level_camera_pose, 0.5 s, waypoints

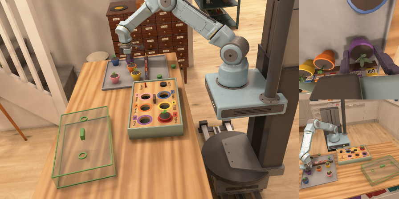R -206 710 1460, 0 100 -1, 1 1 100, 53. Base. Camera 760, -6 57 82, 99 11 0
R448678615500600499501501600053 B500500500

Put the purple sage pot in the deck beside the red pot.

R449663612500600499501501600049
